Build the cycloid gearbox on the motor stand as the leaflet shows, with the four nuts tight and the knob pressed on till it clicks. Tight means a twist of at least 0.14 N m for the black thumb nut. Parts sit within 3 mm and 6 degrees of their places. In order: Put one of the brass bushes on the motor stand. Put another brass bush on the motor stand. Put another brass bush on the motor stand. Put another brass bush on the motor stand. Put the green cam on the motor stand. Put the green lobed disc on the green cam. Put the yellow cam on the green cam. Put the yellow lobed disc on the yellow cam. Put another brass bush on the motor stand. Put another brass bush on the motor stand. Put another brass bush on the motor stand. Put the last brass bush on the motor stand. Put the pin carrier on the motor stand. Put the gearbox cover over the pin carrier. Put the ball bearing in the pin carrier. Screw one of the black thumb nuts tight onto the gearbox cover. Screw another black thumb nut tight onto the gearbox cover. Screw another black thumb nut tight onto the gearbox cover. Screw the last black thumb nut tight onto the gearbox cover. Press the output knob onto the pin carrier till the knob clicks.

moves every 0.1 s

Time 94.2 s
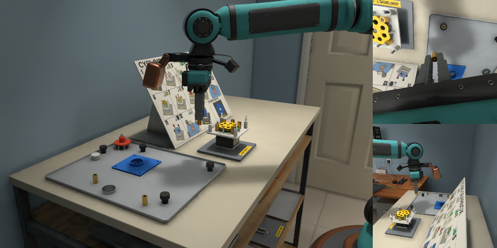C519 R508566456500600500483500401011

R552493555
R546501549
R538506540
R526509527
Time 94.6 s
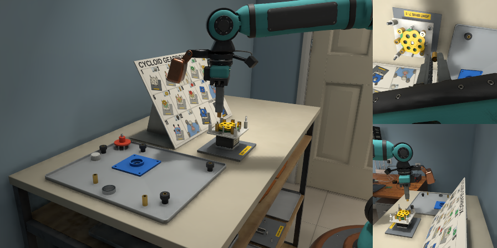C519 R522566471500600500483500401011

R516509516
R508506508
hold
hold
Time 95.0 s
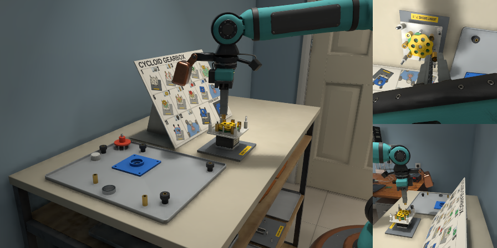C519 R524568474500600500483500401011

hold
hold
R502508500
R502517500
R502521500
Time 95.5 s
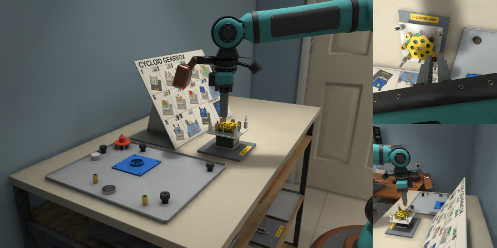C519 R525571474500600500483500401011

R501520500
R501517500
R502515500
R502513500
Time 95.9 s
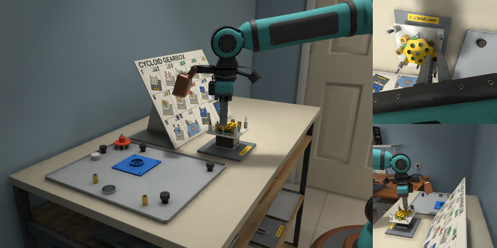C519 R525577474500600500483500401011

R501510500
R501507500
hold
hold
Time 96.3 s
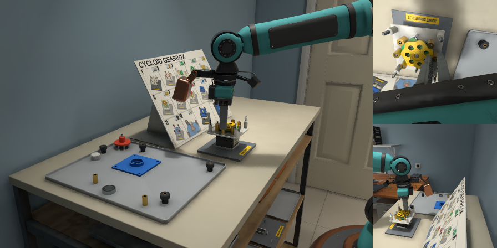C519 R524580474500600500483500401011

hold
R502499500500500500514
R502499500500500500505
hold
hold
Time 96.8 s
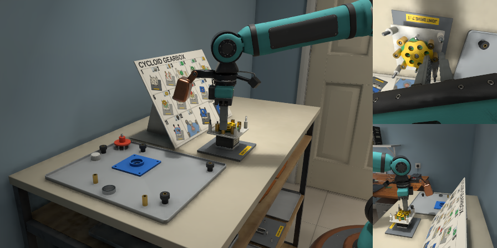C519 R525580474500600500483500401016

R501497500
R501488500
R500478498
R493469489500497500500
